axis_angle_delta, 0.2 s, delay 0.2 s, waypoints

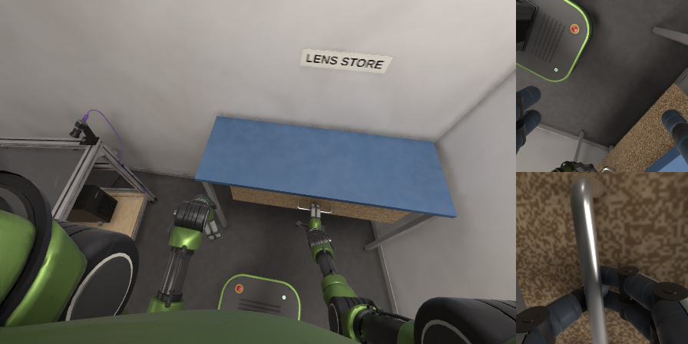R 538 -188 740, 98 0 -21, 21 0 98, 0, tips 0 -3 143, 12 3 144, -12 2 144. L 326 214 947, 0 -14 -99, 90 42 -6, 107, tips 0 63 146, 12 -61 147, -12 -62 147. Base. Camera 98 11 1730, 51 9 -86, 17 -99 0

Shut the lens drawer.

right position: 0.8 -0.1 0.0; rotation: -0.29 0.96 -0.04 0.7; thumb: 0.0 1.0 -0.5; index: 0.0 -0.6 -0.3; middle: 0.0 -0.6 -0.2
left position: -0.1 0.0 0.1; rotation: 0.43 0.03 -0.90 0.5; gripper: 10.7; thumb: 0.0 0.0 0.0; index: 0.0 0.0 0.0; middle: 0.0 0.0 0.0
base: 0.0 0.0 0.0
